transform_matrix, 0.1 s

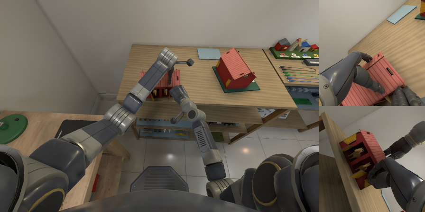R 569 -86 908, 70 1 -72, 58 59 57, 0, tips 14 39 125, 21 47 122, 5 35 72, -10 40 66, -21 39 60. L 648 -54 976, 4 -1 -100, -100 4 -4, 96, tips 21 11 124, 23 -102 125, 6 -101 125, -10 -41 62, -22 -39 57. Base. Head 0 58. Camera 99 0 1510, 53 0 -85, 0 -100 0
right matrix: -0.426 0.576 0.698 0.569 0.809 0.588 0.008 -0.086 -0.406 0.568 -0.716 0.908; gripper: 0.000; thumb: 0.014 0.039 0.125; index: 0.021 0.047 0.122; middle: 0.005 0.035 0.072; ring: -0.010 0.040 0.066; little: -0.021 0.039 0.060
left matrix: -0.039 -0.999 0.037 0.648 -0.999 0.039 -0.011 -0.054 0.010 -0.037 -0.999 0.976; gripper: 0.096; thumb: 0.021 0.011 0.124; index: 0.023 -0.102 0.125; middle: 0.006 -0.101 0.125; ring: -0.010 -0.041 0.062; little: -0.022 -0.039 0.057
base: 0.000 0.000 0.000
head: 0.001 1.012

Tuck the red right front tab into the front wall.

right matrix: -0.421 0.580 0.698 0.571 0.810 0.587 0.002 -0.089 -0.408 0.566 -0.716 0.907; thumb: 0.016 0.044 0.123; index: 0.021 0.048 0.122
left matrix: -0.045 -0.998 0.035 0.647 -0.999 0.045 0.001 -0.051 -0.002 -0.035 -0.999 0.963; gripper: 0.082; thumb: 0.015 0.000 0.126; index: 0.023 -0.097 0.126; middle: 0.006 -0.096 0.126; ring: -0.010 -0.040 0.062; little: -0.021 -0.039 0.057
head: 0.002 1.011
